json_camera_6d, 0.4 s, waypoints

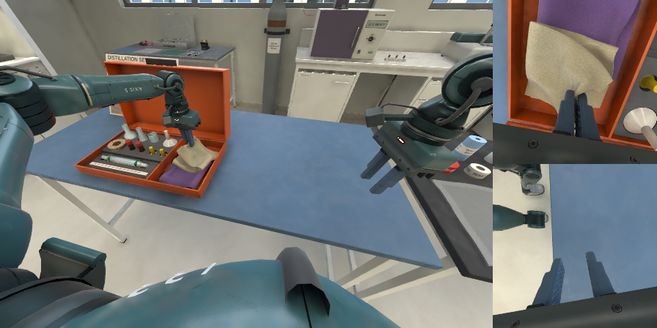R 274 37 364, -14 71 69, 1 -70 72, 31. L -209 -79 623, 5 73 68, -96 -15 22, 4. Base. Head 14 44. Camera 458, 0 -72 -69
{"right": {"position": [0.274, 0.037, 0.364], "rotation": [-0.990, -0.109, -0.090, 0.012, -0.697, 0.717], "gripper": 0.031}, "left": {"position": [-0.209, -0.079, 0.623], "rotation": [-0.262, 0.669, -0.695, -0.964, -0.146, 0.222], "gripper": 0.004}, "base": [0.000, 0.000, 0.000], "head": [0.245, 0.768]}

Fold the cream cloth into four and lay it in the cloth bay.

{"right": {"position": [0.274, 0.037, 0.364], "rotation": [-0.990, -0.109, -0.090, 0.012, -0.697, 0.717], "gripper": 0.031}, "left": {"position": [-0.224, -0.061, 0.646], "rotation": [-0.262, 0.670, -0.695, -0.964, -0.147, 0.221], "gripper": 0.006}, "base": [0.000, 0.000, 0.000], "head": [0.244, 0.768]}
